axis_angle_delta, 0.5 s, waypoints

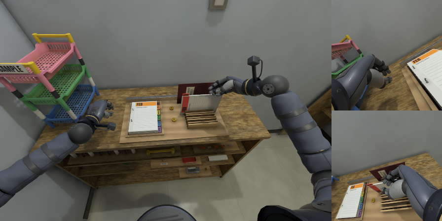R 561 -275 223, 21 77 -61, 92 -37 -15, 10, tips 15 35 124, 21 59 125, 4 59 125, -13 59 121, -27 62 109. L 608 202 107, 55 -15 -82, -83 5 -56, 8, tips 15 -35 124, 21 -58 126, 4 -58 125, -12 -59 122, -28 -61 109. Base. Head -8 48. Camera 128 -11 612, 66 -9 -75, -13 -99 0

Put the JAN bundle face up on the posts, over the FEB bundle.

right position: 2.8 -11.1 -2.1; rotation: -0.61 -0.56 0.56 22.5; gripper: 1.0; thumb: 0.0 0.0 0.0; index: 0.0 0.0 0.0; middle: 0.0 0.0 0.0; ring: 0.0 0.0 0.0; little: 0.0 0.0 0.0
left position: 0.0 0.0 0.0; thumb: 0.0 0.0 0.0; index: 0.0 0.1 -0.1; middle: 0.0 0.0 0.0; ring: 0.0 -0.1 0.0; little: 0.0 0.0 0.0
base: 0.0 0.0 0.0
head: 0.1 -0.1
